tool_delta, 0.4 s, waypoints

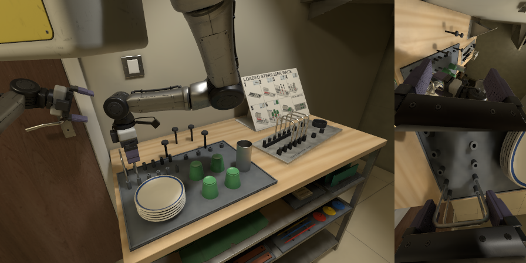R -252 349 564, 0 100 1, 44 1 -90, 85. L -425 208 677, 76 45 48, 44 -89 14, 94. Base. Camera 474, -3 45 89, 100 6 0

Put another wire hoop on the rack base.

R539507434499500499490 L500500500
